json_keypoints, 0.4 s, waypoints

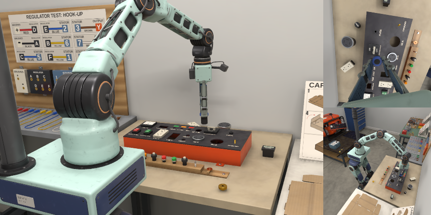R 649 -68 158, -1 0 -100, -92 -39 1, 32. Base. Camera -578 -494 560, 86 43 -28, 43 -90 -6
{"arm": {"points": [650.3, -67.2, 278.1, 673.3, -57.4, 157.9, 625.3, -77.8, 158.3]}, "base": [0.0, 0.0, 0.000]}

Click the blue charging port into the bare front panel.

{"arm": {"points": [668.5, -36.0, 253.5, 688.4, -30.8, 133.6, 648.9, -41.4, 133.5]}}
